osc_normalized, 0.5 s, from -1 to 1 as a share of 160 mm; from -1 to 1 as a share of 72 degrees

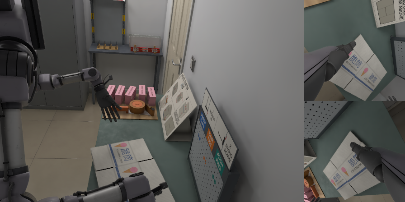R 393 -305 1062, 5 99 -14, 34 -15 -93, 31, tips 63 99 76, 30 142 99, 5 148 107, -19 138 104, -43 118 91. L 395 176 1062, 5 -99 -13, -34 -14 93, 30, tips 57 -103 74, 30 -143 97, 5 -153 102, -20 -144 97, -44 -119 89. Base. Camera 161 -854 1803, 34 77 -53, 93 -36 8

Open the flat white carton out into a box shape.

[-0.016, 0.014, -0.299, 0.000, 0.000, 0.000, 0.38, -0.003, 0.007, -0.004, -0.002, 0.015, -0.021, 0.000, 0.019, -0.015, -0.007, 0.034, -0.039, -0.001, 0.014, -0.014, -0.008, -0.096, -0.298, 0.000, 0.000, 0.000, 0.39, -0.003, -0.008, 0.000, 0.000, 0.000, 0.000, 0.000, 0.000, 0.000, 0.000, 0.000, 0.000, 0.000, 0.000, 0.000, 0.000, 0.000, 0.000]
